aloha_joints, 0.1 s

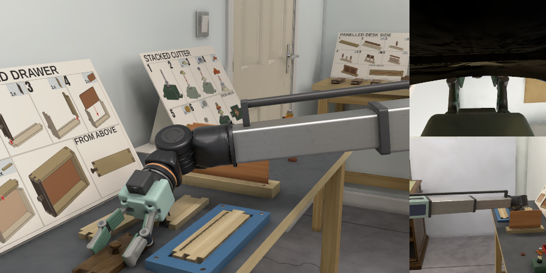R joints -23 82 242 225 63 -68 93, 886 563 17, -4 88 -46, -100 -4 0, 51. Torso joints 616. Camera 449 1099 354, 45 -86 -23, -88 -47 0
[-0.404, 1.437, 0.242, 0.225, 1.103, -1.192, 1.619, 0.53, 0.616]

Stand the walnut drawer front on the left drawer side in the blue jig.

[-0.412, 1.469, 0.240, 0.224, 1.025, -1.205, 1.677, 0.43, 0.616]
